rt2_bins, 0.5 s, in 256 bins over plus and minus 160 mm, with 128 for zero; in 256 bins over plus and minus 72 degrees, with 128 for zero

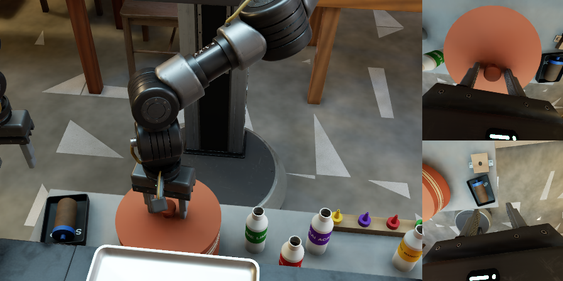R 545 -333 233, 1 0 -100, 13 -99 0, 57. L 573 -27 157, 0 0 -100, -11 -99 0, 55. Base. Camera 1115 124 963, -67 -8 -74, -11 99 0

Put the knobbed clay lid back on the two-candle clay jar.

0 128 128 128 128 128 128 122 123 138 173 128 128 128 127 128 128 128
